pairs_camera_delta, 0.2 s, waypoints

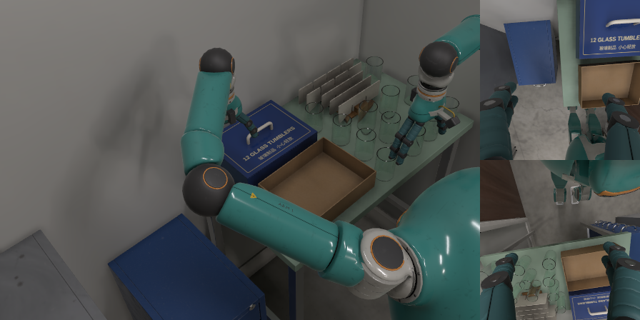R 419 -41 1255, 8 69 72, -83 44 -33, 126, tips 0 -75 146, 12 74 147, -12 74 147. L -28 -33 1283, 8 69 72, 83 -44 33, 126, tips 0 75 145, 12 -74 147, -12 -74 147. Base. Camera 1968, -8 -69 -72

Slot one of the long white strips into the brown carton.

R: position x=+0 y=+0 z=+0 | L: position x=+0 y=+0 z=-1 | base forward=+11 left=+4 turn_left=+1.3
